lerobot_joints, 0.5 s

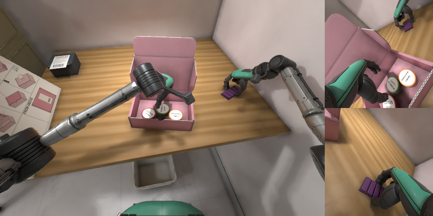R joints 46 35 -19 63 62 -67 -40, 625 -336 18, 0 0 -100, 82 57 1, 42, tips 15 16 125, 24 74 125, 6 72 127, -10 40 66, -22 39 60. L joints 51 24 -58 111 18 -85 37, 503 -2 97, 15 12 -98, -91 40 -9, 66, tips 15 -6 125, 24 -88 125, 7 -87 125, -10 -40 59, -22 -40 52. Torso joints 250. Base. Head 0 44. Camera 132 0 496, 63 0 -78, 0 -100 0
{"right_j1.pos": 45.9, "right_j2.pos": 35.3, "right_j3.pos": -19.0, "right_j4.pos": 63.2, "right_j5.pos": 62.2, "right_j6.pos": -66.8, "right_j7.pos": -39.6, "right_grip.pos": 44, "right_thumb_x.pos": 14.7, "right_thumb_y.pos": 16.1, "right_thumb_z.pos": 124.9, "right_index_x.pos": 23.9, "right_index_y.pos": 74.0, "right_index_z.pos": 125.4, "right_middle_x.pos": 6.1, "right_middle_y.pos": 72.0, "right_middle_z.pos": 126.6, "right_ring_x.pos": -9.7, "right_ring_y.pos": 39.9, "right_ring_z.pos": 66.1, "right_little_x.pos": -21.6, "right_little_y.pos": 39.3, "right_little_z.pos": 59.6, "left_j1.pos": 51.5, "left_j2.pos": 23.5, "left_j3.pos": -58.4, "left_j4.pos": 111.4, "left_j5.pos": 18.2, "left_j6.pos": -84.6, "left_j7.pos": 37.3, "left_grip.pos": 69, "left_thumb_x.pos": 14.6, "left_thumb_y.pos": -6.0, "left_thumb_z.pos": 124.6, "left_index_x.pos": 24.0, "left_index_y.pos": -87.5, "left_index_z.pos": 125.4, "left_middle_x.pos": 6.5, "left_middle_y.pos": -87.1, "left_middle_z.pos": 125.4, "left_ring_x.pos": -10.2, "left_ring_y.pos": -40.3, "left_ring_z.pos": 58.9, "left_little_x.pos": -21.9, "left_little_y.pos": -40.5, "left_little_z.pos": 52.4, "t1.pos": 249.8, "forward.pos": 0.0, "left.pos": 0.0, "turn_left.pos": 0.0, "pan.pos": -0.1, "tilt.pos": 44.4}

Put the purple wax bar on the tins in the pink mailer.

{"right_j1.pos": 46.5, "right_j2.pos": 36.5, "right_j3.pos": -18.6, "right_j4.pos": 66.0, "right_j5.pos": 62.2, "right_j6.pos": -69.2, "right_j7.pos": -37.4, "right_grip.pos": 26, "right_thumb_x.pos": 14.9, "right_thumb_y.pos": 25.8, "right_thumb_z.pos": 123.7, "right_index_x.pos": 23.5, "right_index_y.pos": 68.0, "right_index_z.pos": 125.3, "right_middle_x.pos": 6.1, "right_middle_y.pos": 68.3, "right_middle_z.pos": 124.5, "right_ring_x.pos": -9.6, "right_ring_y.pos": 40.4, "right_ring_z.pos": 61.4, "right_little_x.pos": -21.1, "right_little_y.pos": 40.4, "right_little_z.pos": 55.4, "left_j1.pos": 50.1, "left_j2.pos": 25.2, "left_j3.pos": -58.1, "left_j4.pos": 120.0, "left_j5.pos": 17.8, "left_j6.pos": -90.8, "left_j7.pos": 39.4, "left_grip.pos": 72, "left_thumb_x.pos": 14.7, "left_thumb_y.pos": -4.5, "left_thumb_z.pos": 124.6, "left_index_x.pos": 23.9, "left_index_y.pos": -88.7, "left_index_z.pos": 125.4, "left_middle_x.pos": 6.5, "left_middle_y.pos": -88.7, "left_middle_z.pos": 125.4, "left_ring_x.pos": -10.3, "left_ring_y.pos": -40.1, "left_ring_z.pos": 64.3, "left_little_x.pos": -20.8, "left_little_y.pos": -38.9, "left_little_z.pos": 59.6, "t1.pos": 249.7, "forward.pos": 0.0, "left.pos": -0.2, "turn_left.pos": 0.0, "pan.pos": -0.1, "tilt.pos": 44.4}
